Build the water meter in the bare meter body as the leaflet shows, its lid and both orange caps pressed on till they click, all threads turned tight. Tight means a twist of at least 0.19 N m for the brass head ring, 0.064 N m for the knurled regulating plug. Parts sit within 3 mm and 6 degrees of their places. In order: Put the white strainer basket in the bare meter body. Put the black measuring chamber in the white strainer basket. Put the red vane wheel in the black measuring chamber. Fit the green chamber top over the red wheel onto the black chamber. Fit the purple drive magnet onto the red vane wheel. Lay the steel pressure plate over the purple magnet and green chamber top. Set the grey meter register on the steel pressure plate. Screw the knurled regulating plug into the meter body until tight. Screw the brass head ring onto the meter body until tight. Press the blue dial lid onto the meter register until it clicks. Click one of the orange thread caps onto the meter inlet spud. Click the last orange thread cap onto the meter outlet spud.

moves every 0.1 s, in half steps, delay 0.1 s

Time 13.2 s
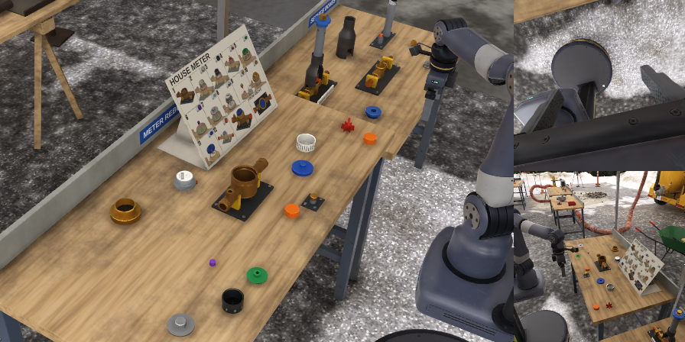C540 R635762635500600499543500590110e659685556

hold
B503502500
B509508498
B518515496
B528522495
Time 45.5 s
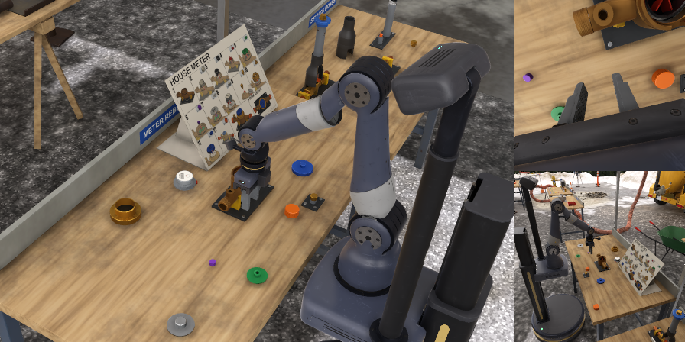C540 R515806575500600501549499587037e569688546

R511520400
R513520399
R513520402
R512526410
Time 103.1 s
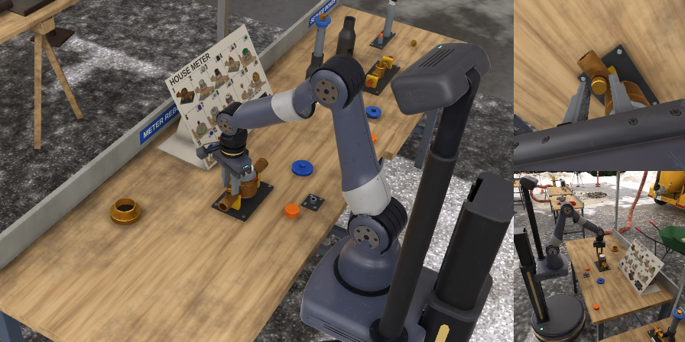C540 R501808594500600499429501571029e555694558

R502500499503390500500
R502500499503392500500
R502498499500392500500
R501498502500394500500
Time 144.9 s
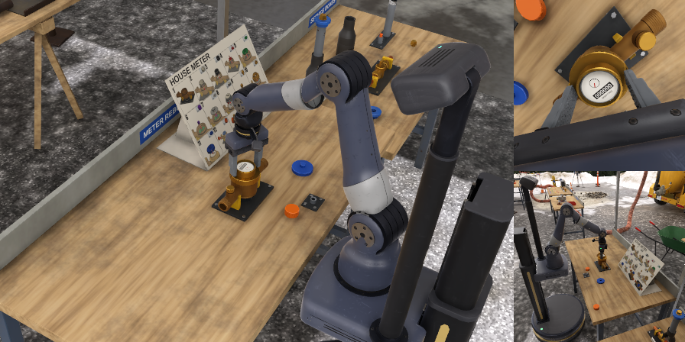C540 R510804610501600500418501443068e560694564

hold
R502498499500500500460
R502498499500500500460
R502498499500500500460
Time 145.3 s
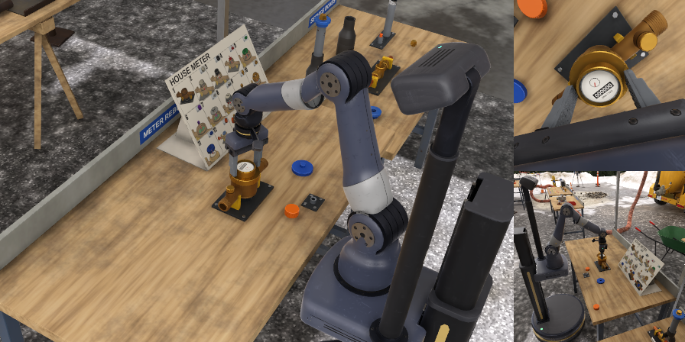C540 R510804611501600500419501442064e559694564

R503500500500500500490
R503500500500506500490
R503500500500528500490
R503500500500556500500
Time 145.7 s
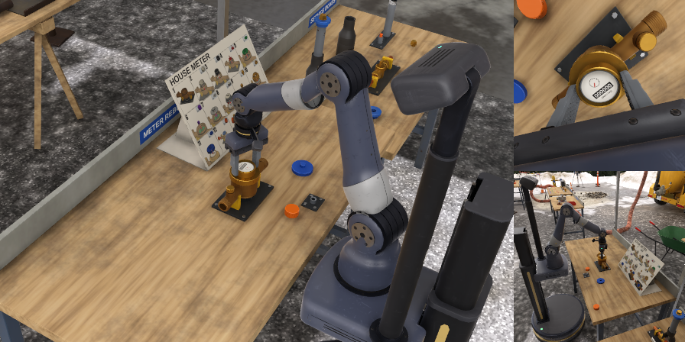C540 R510804610501600500418501443058e559694564

R503500500500582500500
R503500500500600500500
R503500500500608500500
R503500500500608500500
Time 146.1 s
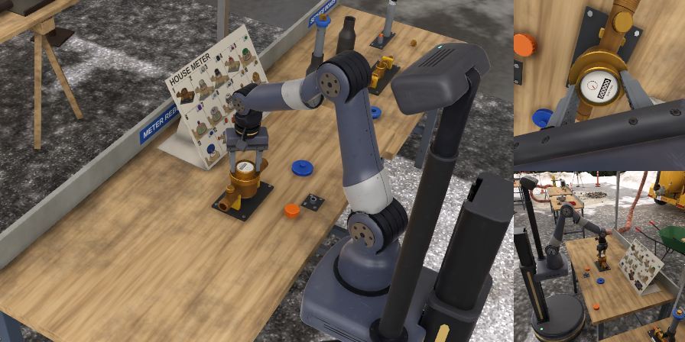C540 R510804610501600499400501498058e559694564

R503500500500610500500
R503500500500608500500
R503500500500608500500
R503500500500610500500
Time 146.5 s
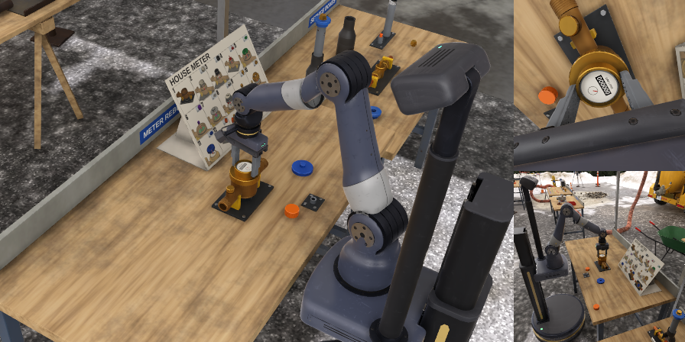C540 R510804610501600499430501571058e559694564

R503500500500610500500
R503500500500610500500
R503500500500610500500
R503500500500610500500
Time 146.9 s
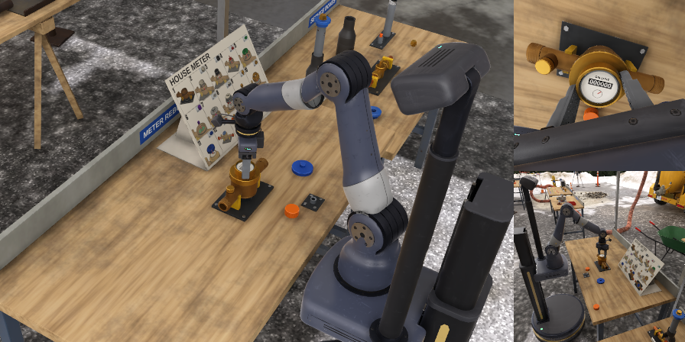C540 R510804610500600499506501600058e560694564

R503500500500610500500
R503500500500610500500
R503500500500610500500
R503500500500608500500
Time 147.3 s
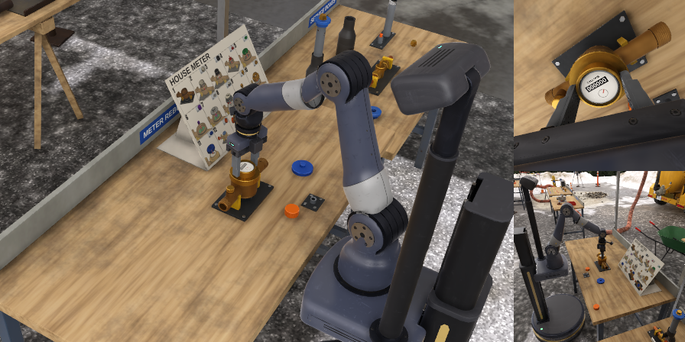C540 R510804610500600499578500563058e560694564

R503500500500610500500
R503500500500610500500
R503500500500610500500
R503500500500608500500
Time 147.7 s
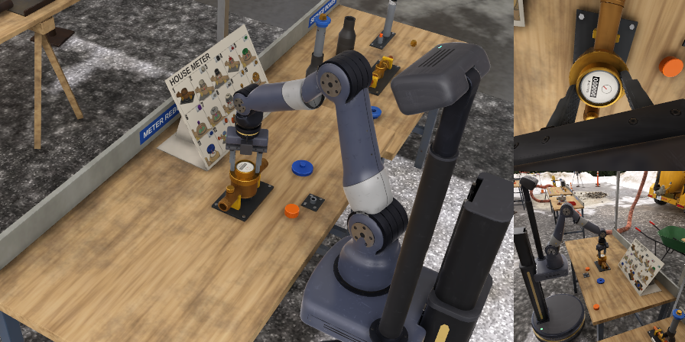C540 R510804610500600500599500485058e560694564

R503500500500608500500
R503500500500610500500
R503500500500610500500
R503500500500610500500
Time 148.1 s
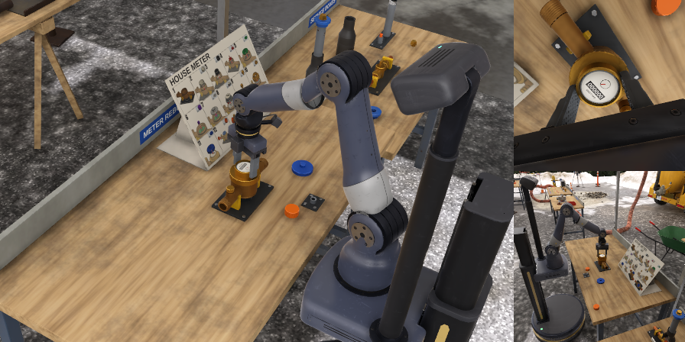C540 R510804610500600500556500417058e560694564

R503500500500610500500
R503500500500608500500
R503500500500590500500
R503500500500568500500
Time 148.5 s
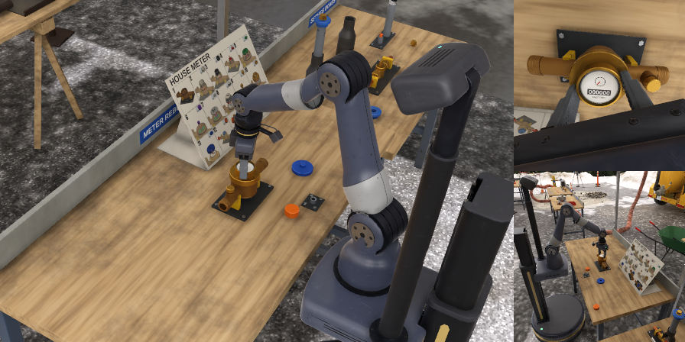C540 R510804610501600500477500403058e559694564

R503500500500540500500
R503500500500514500500
hold
hold
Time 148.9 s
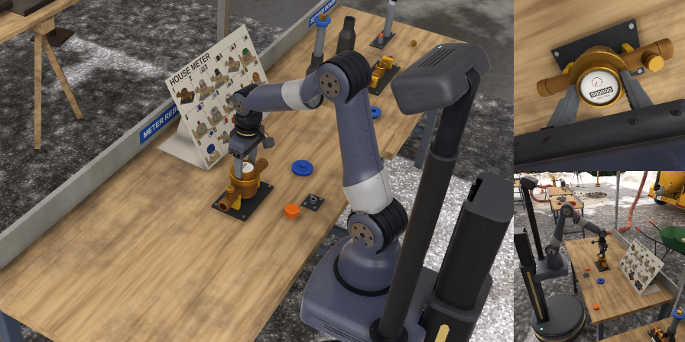C540 R510804610501600500447500415058e559694564

R503500500500500500510
hold
hold
R500498500
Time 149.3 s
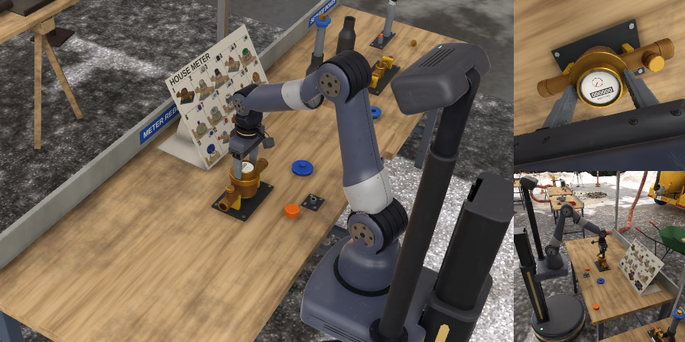C540 R511804610501600500447500415068e559694564

R500498500500486500500
R500500500500460500500
R502500499500430500500
R502498499500408500500
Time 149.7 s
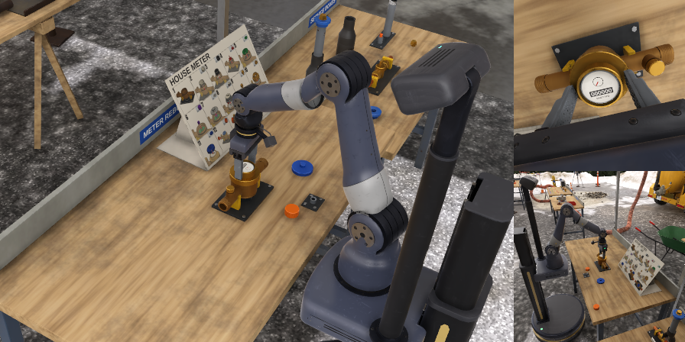C540 R510804611501600500459500409068e559694564

R500498500501396502500
R500500500500392500500
R503500500500390500500
R501498502500390500500
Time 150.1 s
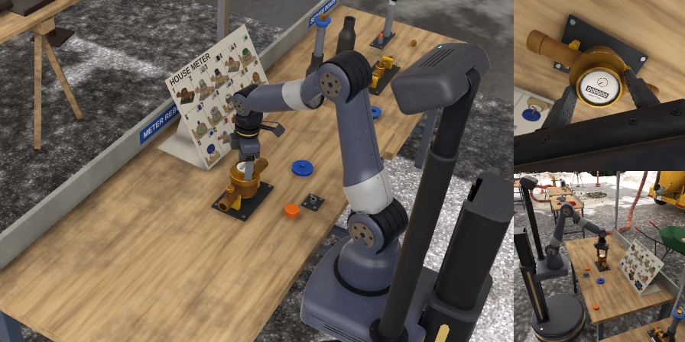C540 R510804610501600500532500405068e559694564

R500498500500392500500
R500500500500390500500
R502500499500390500500
R502498499500392500500
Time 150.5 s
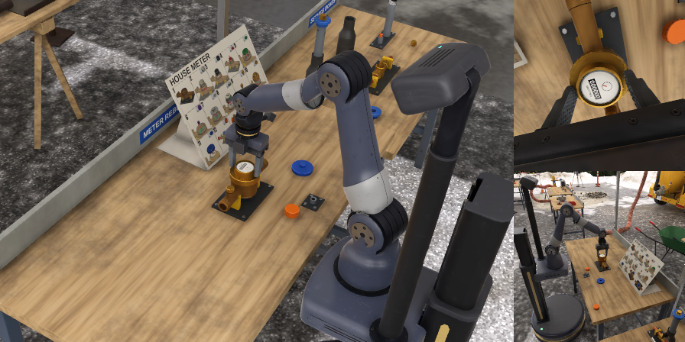C540 R510804611500600500592500461068e560694564

R502498499500392500500
R503498500500392500500
R503500500500392500500
R500500500500390500500
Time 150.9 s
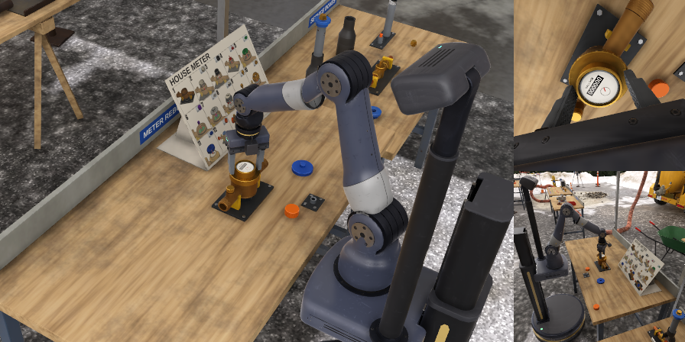C540 R510804610500600500591500541068e560694564

R500500500500390500500
R502498499500390500500
R502498499500390500500
R502500499500392500500
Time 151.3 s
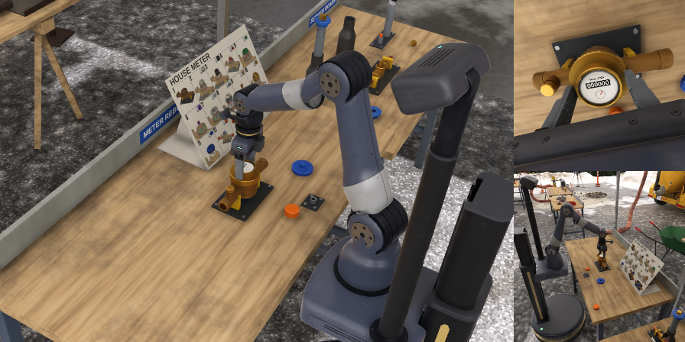C540 R510804610500600499531501595068e560694564

R502500499502392499500
R503498500502392499500
R501498502500390500500
R501500502500390500500
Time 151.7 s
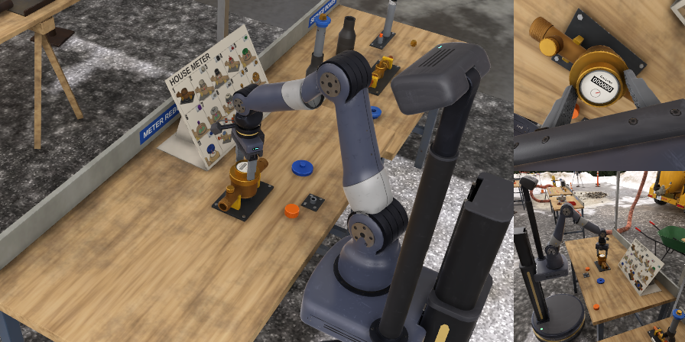C540 R510804610501600499451501587068e559694564

R502500499500392500500
R502500499500390500500
R502498499500390500500
R502498499500390500500
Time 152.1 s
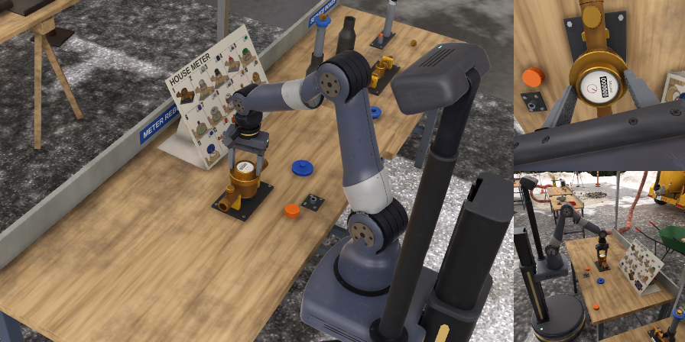C540 R510804610501600499403501523068e559694564

R502500499500400500500
R501500502500420500500
R501500502500448500500
R502498499500474500500
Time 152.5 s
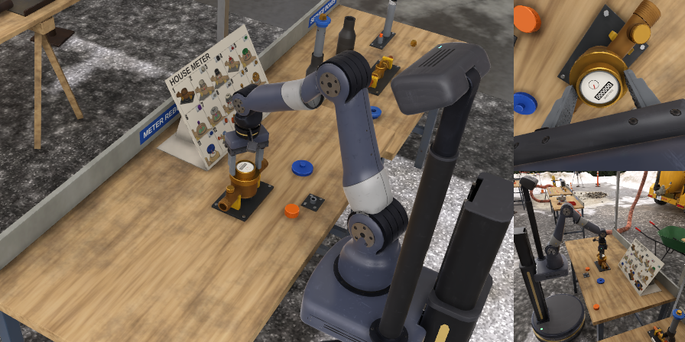C540 R510804610501600500412501452068e559694564

R502498499
hold
hold
R503500500500502500460
R502500499500502500460
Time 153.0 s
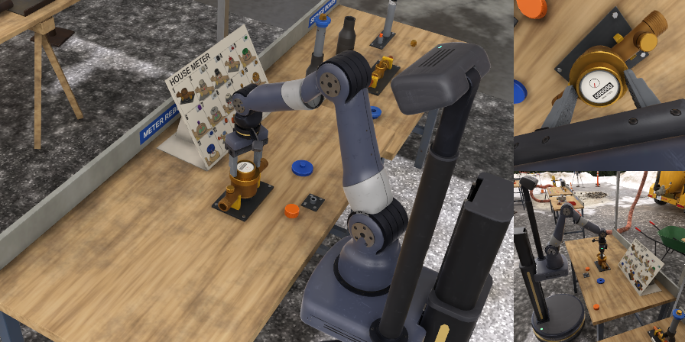C540 R510804610501600500418501442068e559694564

R500500500500500500460
R501498502500500500460
R501498502501500502490
R501498502501500502490
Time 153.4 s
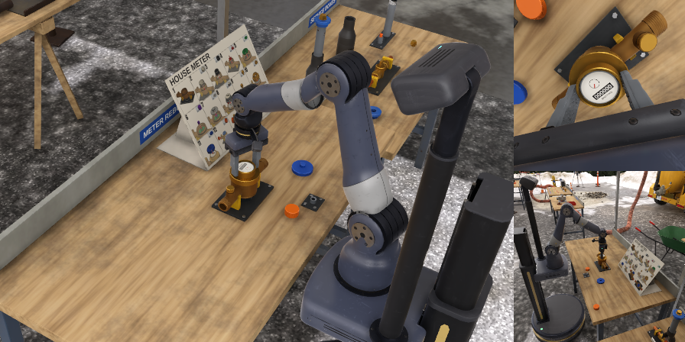C540 R510804610501600500418501443058e559694564

R501498502500514500490
R501498502498540501500
R501500502498570501500
R501500502498592501500
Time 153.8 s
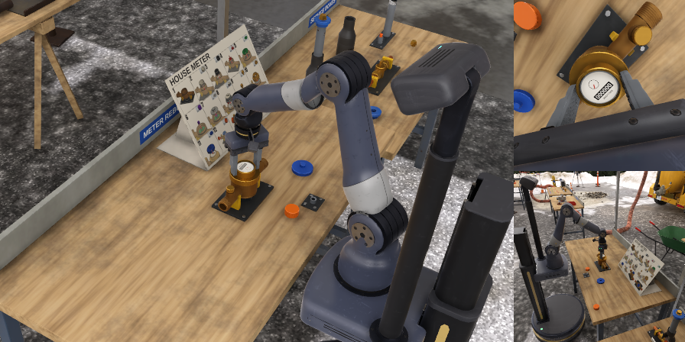C540 R510804610501600500408501460058e559694564

R501500502498606501500
R501500502500612500500
R503500500500610500500
R503500500501612502500
